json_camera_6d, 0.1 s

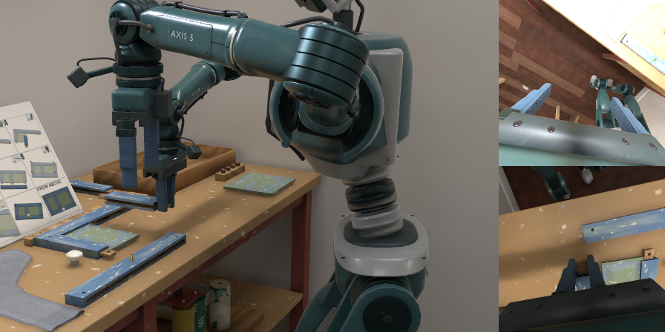R -184 84 1624, -1 96 26, -41 24 -88, 21. L -157 3 1062, -1 97 26, 12 -26 96, 110. Base. Camera 583, 1 -97 -26
{"right": {"position": [-0.184, 0.084, 1.624], "rotation": [0.913, 0.115, -0.391, -0.408, 0.238, -0.882], "gripper": 0.021}, "left": {"position": [-0.157, 0.003, 1.062], "rotation": [-0.992, -0.042, 0.117, 0.123, -0.256, 0.959], "gripper": 0.110}, "base": [0.000, 0.000, 0.000]}

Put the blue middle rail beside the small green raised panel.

{"right": {"position": [-0.194, 0.096, 1.614], "rotation": [0.896, 0.130, -0.425, -0.445, 0.228, -0.866], "gripper": 0.000}, "left": {"position": [-0.156, 0.002, 1.062], "rotation": [-0.992, -0.042, 0.117, 0.124, -0.256, 0.959], "gripper": 0.110}, "base": [0.000, 0.000, 0.000]}
